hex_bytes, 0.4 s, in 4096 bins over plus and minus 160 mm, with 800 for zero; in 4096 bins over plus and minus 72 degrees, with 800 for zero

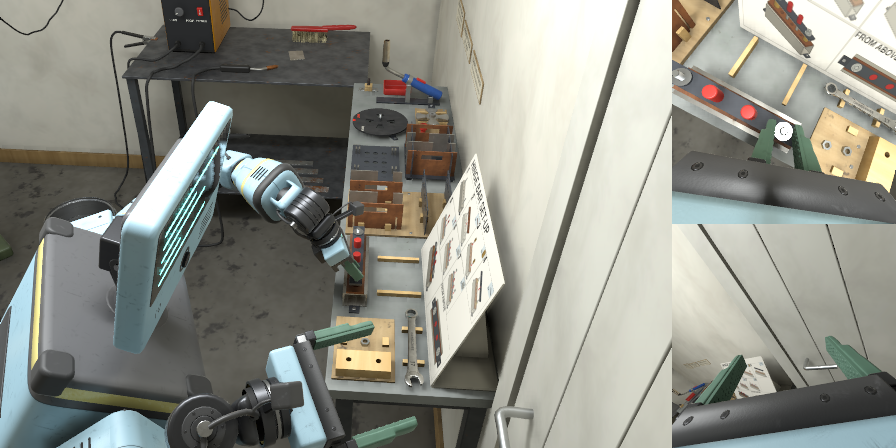R 60 567 449, 92 7 39, 36 29 -89, 110. L 54 920 1017, 50 86 10, 22 -1 -98, 24. Base. Camera 1827, 1 61 79, 100 -1 0

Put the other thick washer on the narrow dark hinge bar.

8008008008008008000008038007FF800800800FF1800800800
